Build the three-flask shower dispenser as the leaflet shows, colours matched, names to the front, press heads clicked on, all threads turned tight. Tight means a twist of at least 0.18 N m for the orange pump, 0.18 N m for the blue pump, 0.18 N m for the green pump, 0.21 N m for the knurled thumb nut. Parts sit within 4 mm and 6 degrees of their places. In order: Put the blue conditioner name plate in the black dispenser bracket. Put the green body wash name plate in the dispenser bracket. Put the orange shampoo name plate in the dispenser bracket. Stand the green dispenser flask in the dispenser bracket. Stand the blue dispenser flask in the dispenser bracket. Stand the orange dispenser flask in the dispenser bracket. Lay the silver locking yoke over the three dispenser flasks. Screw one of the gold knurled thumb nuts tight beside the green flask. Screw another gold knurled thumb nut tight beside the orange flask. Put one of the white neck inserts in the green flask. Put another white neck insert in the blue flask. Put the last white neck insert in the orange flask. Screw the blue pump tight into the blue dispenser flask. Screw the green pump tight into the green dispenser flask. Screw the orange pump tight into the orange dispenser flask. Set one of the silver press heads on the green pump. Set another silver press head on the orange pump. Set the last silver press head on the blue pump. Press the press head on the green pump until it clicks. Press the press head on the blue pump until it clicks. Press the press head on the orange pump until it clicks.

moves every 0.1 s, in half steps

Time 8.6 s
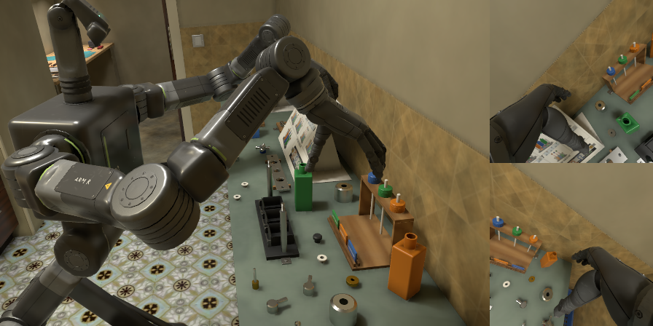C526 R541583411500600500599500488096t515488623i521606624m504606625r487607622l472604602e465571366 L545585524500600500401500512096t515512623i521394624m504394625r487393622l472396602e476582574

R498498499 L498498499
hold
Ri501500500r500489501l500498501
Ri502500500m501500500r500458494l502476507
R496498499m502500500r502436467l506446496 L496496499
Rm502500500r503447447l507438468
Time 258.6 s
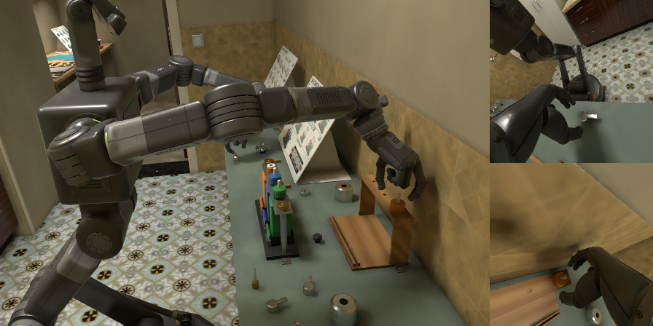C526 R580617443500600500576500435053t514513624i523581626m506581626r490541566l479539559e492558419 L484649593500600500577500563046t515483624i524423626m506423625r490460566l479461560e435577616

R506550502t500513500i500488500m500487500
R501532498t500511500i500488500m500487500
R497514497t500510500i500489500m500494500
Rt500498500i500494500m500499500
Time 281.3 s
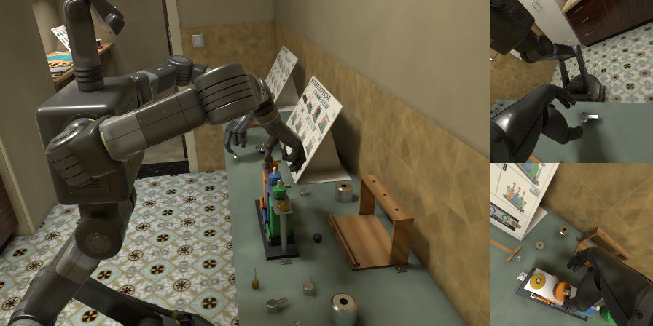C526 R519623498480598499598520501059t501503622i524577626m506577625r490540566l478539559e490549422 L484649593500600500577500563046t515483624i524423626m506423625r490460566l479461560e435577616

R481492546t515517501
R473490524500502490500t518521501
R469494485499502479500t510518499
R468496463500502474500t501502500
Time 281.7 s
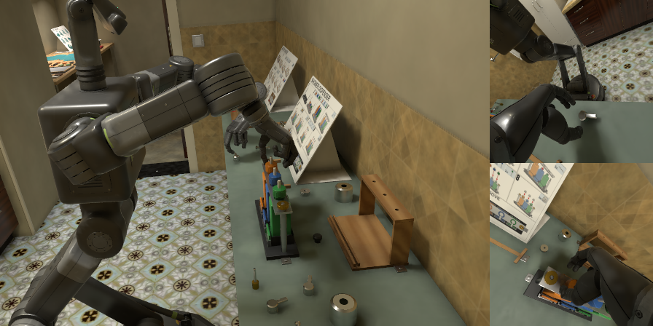C526 R514622501490599499599510500038t520523624i524577626m506577625r490540566l478539559e489546426 L484649594500600500577500564046t515483624i524423626m506423625r490460566l479461560e435577616

R472496464502500476500t497496501
R484498479501500483500t495493501
R494498495501500493500
hold
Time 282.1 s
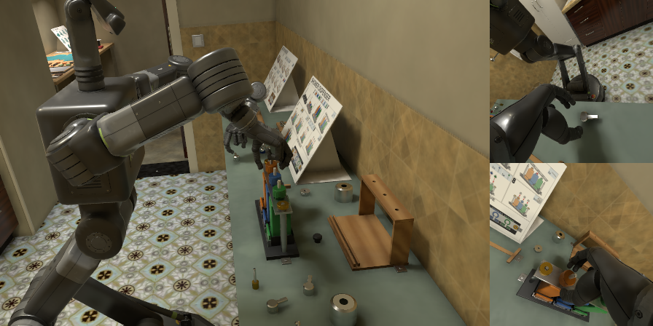C526 R512622497500600500600500500045t516517625i524577626m506577625r490540566l478539559e487543423 L484649593500600500577500564046t515483624i524423626m506423625r490460566l479461560e435577616

hold
hold
Rt500507500i500494500m500495501
Rt500513500i500489500m500489501
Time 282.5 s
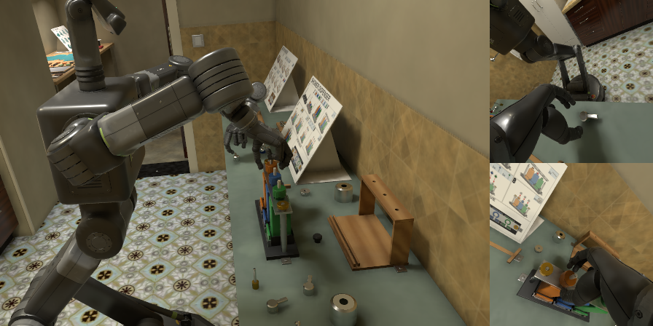C526 R512622497500600500600500500039t515520625i524574626m506575625r490540566l478539559e487543424 L484649593500600500577500563046t515483624i524423626m506423625r490460566l479461560e435577616

Rt500513500i500488500m500488500
Rt500502499i500497499m500497499
Rt501511497i499495499m500496498r500500499
Rt502526491i498489496m500490495r500500497l501500498
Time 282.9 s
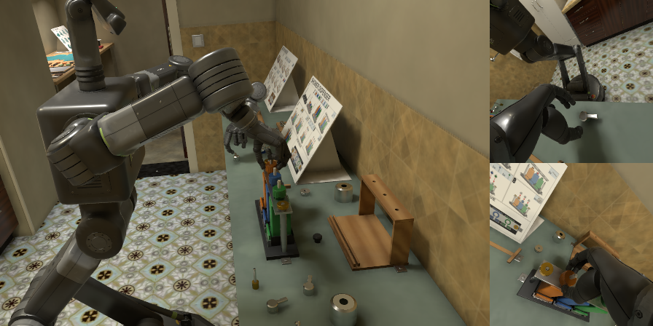C526 R512622497500600500600500500028t515525625i524568625m506569625r490540566l478539559e487543424 L484649593500600500577500563046t515483624i524423626m506423625r490460566l479461560e435577616

Rt504537484i498483494m499484493
Rt503535485i498482494r500500497l501501497
Ri498482494m500483493r500500497
Rt503533486l501500498
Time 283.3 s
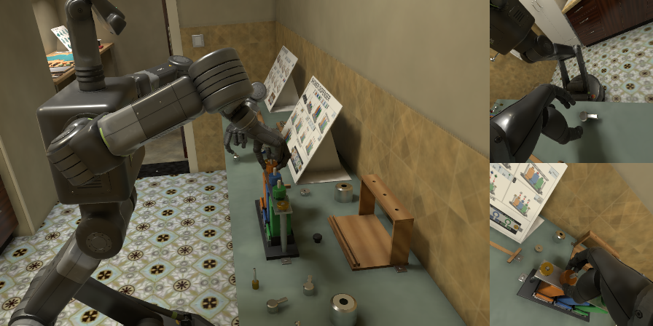C526 R512622497500600500600500500024t515529624i525567625m506568625r490540562l479540556e487543424 L484649593500600500577500563046t515483624i524423626m506423625r490460566l479461560e435577616

Rr500500497l500500498
hold
Rr500500497l500500498
hold
Ri496482494r500501497l500501498
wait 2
